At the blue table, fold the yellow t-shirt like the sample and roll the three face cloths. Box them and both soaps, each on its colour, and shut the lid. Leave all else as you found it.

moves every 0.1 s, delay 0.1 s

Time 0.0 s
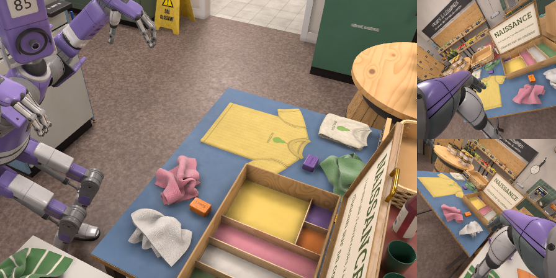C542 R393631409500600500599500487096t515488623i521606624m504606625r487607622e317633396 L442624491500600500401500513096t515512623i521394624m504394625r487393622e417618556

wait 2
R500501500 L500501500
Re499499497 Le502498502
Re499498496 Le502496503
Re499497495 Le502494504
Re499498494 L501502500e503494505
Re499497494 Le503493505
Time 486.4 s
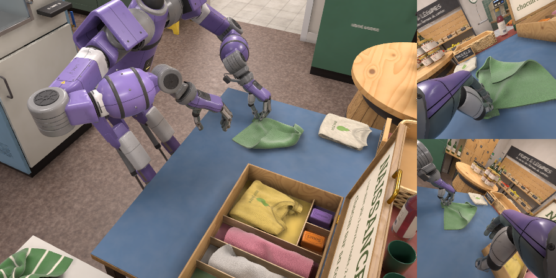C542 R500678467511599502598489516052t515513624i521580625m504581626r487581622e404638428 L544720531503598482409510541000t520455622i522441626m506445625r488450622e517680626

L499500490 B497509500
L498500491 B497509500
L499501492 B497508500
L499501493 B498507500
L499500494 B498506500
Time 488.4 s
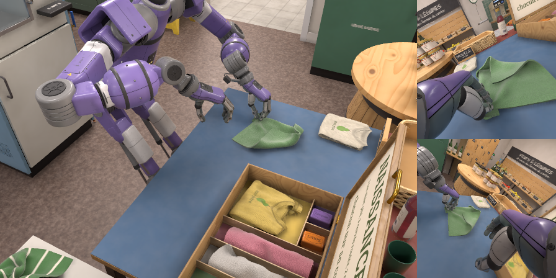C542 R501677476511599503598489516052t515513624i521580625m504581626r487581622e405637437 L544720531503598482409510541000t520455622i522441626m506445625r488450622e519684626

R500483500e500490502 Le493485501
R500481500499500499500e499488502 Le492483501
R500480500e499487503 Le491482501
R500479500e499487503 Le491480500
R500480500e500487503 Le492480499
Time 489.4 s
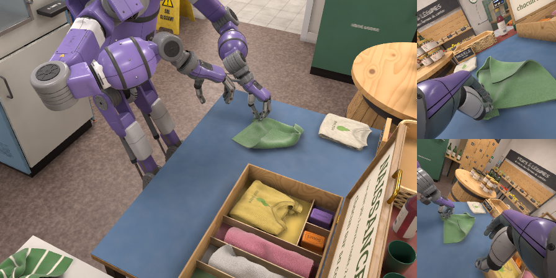C542 R501659476511599502598488516052t515513624i521580625m504581626r487581622e405627440 L544720531503598482409510541000t520455622i522441626m506445625r488450622e512667625

hold
hold
hold
hold
R501500500500501500500t500501500m500499500r500499500 Lt501467480
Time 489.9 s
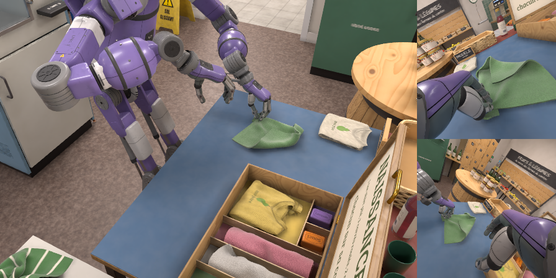C542 R501659476511599503598489516052t515513624i521580625m504581626r487581622e405628440 L544720531503598482409510541000t520455622i522441626m506445625r488450622e512667625

R501502501500503500500t500501500r500498500 Lt499475487i497522491m499509495r500498500
R502504502501504500500t500506500i500497500m500498500 Lt497494497i498510496m499502498r500494500
R503506504501505500500t500502500i500498500m500498500r500498500 Lt495507502i498502499m499498500r500492500
R505510505501505500500t500505500i500497500m500497500 L500499500t495513503i499497499m500494500r500491500
R506512507501505501500t501512498i500493499m500495499r500498499 L500498500t495511502i499500499m500496500r500495500
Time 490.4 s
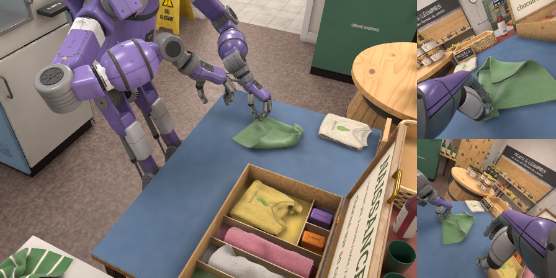C542 R502662477511599503599489508046t515517624i521577625m504578626r487579622e407631441 L544720531503598482409510541005t516462624i521441625m504442625r488442621e512667625

R507514507501506501500t500502500i500498500m500499500 Lt497512501i500494500m500492500r500493500
R507515508500506500500m500499500r500498500 L501497500t500503500i500498500m500497500r500498500
R508517509501507500500t499494501 L501496500t501504500i500494500m500494500r500494500
R508519510501509500500t500499500r500498500 L501493501500501500500t501501500i500497500m500498500r500497500
R510523512502512499500i500499500m500499500 L501489504t500505500i500494500m500495500r500494500
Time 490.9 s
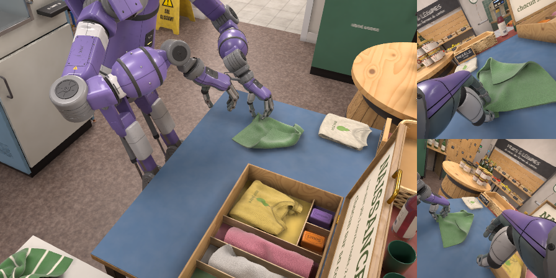C542 R506669481510599504599490498041t515519624i521575625m504575625r487576622e412639442 L544718531503598482409510541022t515472624i521435625m504434625r488435621e512666625

R512527515502513499500t500502500i500497500m500497500r500497500 L502484507500502500500t500502500i500498500m500498500r500498500
R513529516502514500500t500506499m500498499 L502481510t500505500i500495500m500495500r500495500
R514531517502514500500t500501500m500498500 L502480512500502500500t500502500i500498500m500498500r500498500
R515531519502514499500t500504500i500497500m500498500 L504480514499504500500t500503500i500497500m500497500r500497500
R515531519502513499500t501509499i500494499m500497500r500499500 L505481517498506500500r500498500
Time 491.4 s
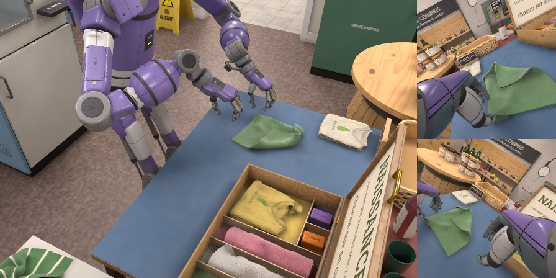C542 R513686490512599505595490471034t515523624i521572625m504572625r487573622e422659453 L545709536502598481411511545032t515477624i521429625m504429625r488429621e514661632

R516531521502513499500t500499500i501500500m500499500 L506481522497507500500
R517531522502514499500i500502500r500499500 L507482527497508500500
R517531522502514499500e518526532 L508482530497508500500
R516530519501513499500t500498500i499500500r500499500e515521530 L508484529497508500500
R514529516501512498500i500499500e512518528 L507486528497508500500
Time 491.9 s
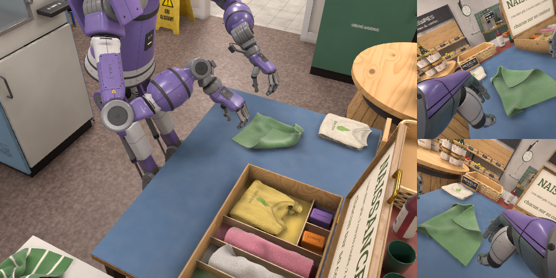C542 R521702501515599506585490449034t515523624i521571625m504571625r487572622e431673469 L548699550500597476418514556034t515478624i521428625m504428625r488427621e514646649

R512528514501510499500t500501500m500499500 L506488526497508500500
R511526512501509499500t500505500i500498500 L504490525497507500500
R510523510501508499500t500501500i500500501 L503491523497507500500
R507519507501506500500t500505500i500497500m500498500 L502495519498506500500
R504514504501504500500t500498500i500501500m500500501 L502497514498504500500
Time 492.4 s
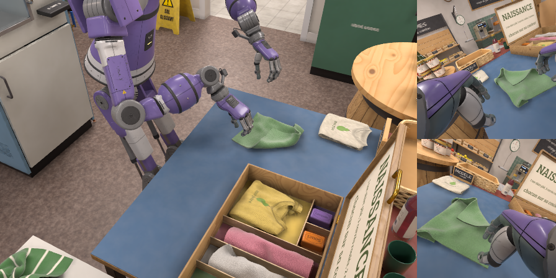C542 R526713506517598505577490437030t515525624i521570626m504570625r487571622e434679479 L550695561497596472425517564034t515478624i521428625m504428625r488427621e511634659

Rm500501500 L501498507
R501502500m500501500
hold
R500500500
R500501501
R499506501500497500500
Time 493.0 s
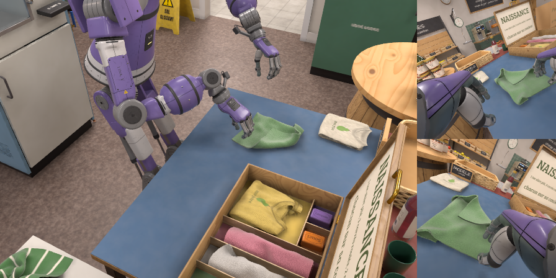C542 R527716507517598506575491435032t515524624i521571625m504570625r487571622e435680482 L550694563497596471427518566034t515478624i521428625m504428625r488427621e510630661

R499510502500495500500
R499512501500495500500
R500510500500497500500r500499500
R500508500t500504500i500497500m500498500
R500504500t500501500i500499500m500499500
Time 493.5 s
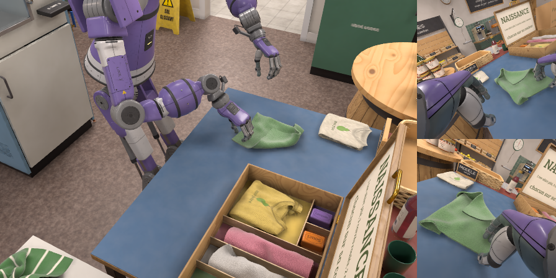C542 R527721508517598507579491440032t515524624i521571625m504570625r487571622e433680481 L550694563497596471427518566034t515478624i521428625m504428625r488427621e510630661

Rt500506499i500496499m500498499r500494500
R499502500t501512497i500493498m500496499r500493500
Rt502520494i500489497m500494498
R500502500t502519494i500489497m500493498
Rt501514495i500491498m500494499r500497500
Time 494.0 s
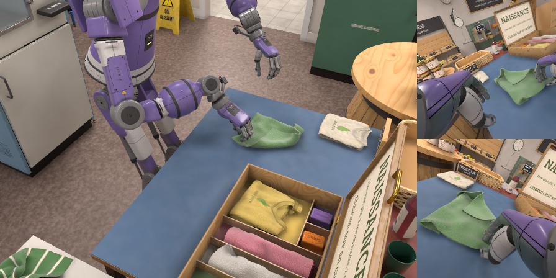C542 R527721508517598507579490440007t516541620i521560623m504565623r487564621e433680482 L550694563497596471427518566034t515478624i521428625m504428625r488427621e510630661

Rt501507498i500494499r500497500
Rt500506498m500497500r500496500
R500502500t500504499i499495499m500498500r500496500
Rt500502500i499496499r500496500
R500502499t500501501m500499501
R501502499t500503499i500495499m500499500
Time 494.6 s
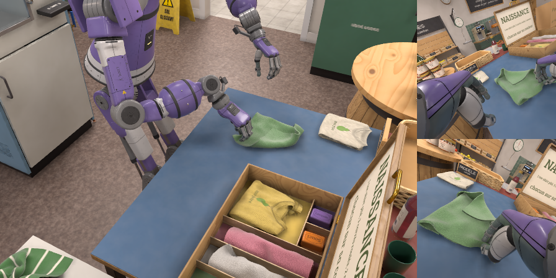C542 R527721507517598507579490440003t516542621i521559624m504560623r487559621e433680482 L550694563497596471427518566034t515478624i521428625m504428625r488427621e510630661

Rt501512495i500490497m500496499r500498500
R501502499t501515494i500487496m500495499
R501502498t502522489i499484494m500493498
R501502498t503527486i499480492m501492497r500498500
R502502498t503528484i499479491m501492496e502498496
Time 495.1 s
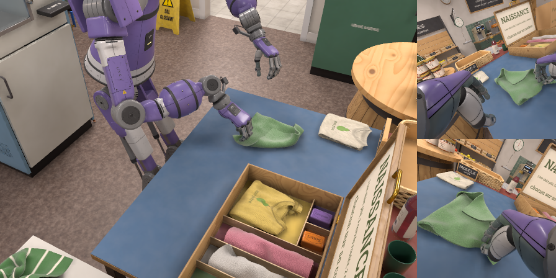C542 R528721507517598507579491440000t516542621i521559624m504556623r487556621e433680481 L550694563497596471427518566034t515478624i521428625m504428625r488427621e510630661

R502502498t504530483i498478490m501491496r500498501
R502502498t504531482i496477490m500491496 L500500500
R502502498m500490496
R502502498t505530482i494478490m500489496r500500501
R502502498i499476489
